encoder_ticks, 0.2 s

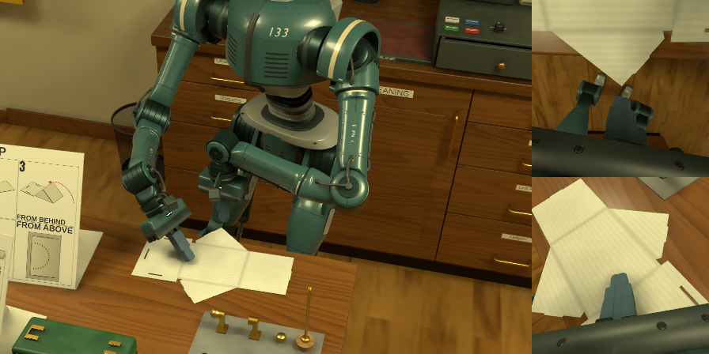R joints 36 4 -42 74 -122 73 -53, 487 79 17, 1 66 -75, 100 -1 1, 0. L joints 48 27 -74 115 -125 100 91, 333 64 24, -1 0 -100, 19 -98 0, 0. Torso joints 425. Base. Camera 1415 916 1202, -66 -45 -61, -58 82 3
2463,2096,1573,2892,663,2880,1447,0,2591,2358,1205,3355,623,3184,3078,0,425,0,0,2048

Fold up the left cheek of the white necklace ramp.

2461,2093,1569,2879,659,2877,1445,0,2584,2360,1199,3330,612,3161,3057,0,424,0,0,2048
